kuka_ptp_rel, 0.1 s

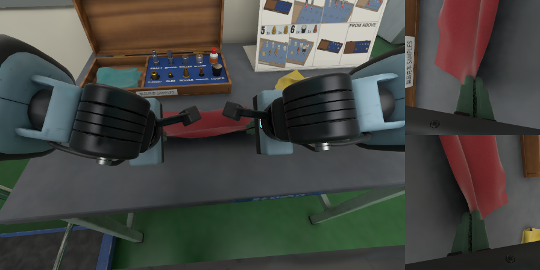R joints 131 43 -93 136 -121 87 4, 479 -141 35, 55 5 -83, 83 0 55, 2. L joints 141 29 -103 131 -116 81 15, 474 75 32, 53 -6 -84, -84 1 -54, 2. Torso joints 262. Base. Head -4 53. Camera 231 -5 353, 60 -4 -80, -7 -100 0

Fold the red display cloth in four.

R: PTP_REL {A1 0.00, A2 -0.01, A3 0.02, A4 -0.06, A5 0.08, A6 -0.02, A7 -0.05}
R: GRIP(21.9)
L: PTP_REL {A1 -0.02, A2 0.01, A3 0.02, A4 -0.07, A5 0.09, A6 -0.03, A7 -0.07}
L: GRIP(22.0)
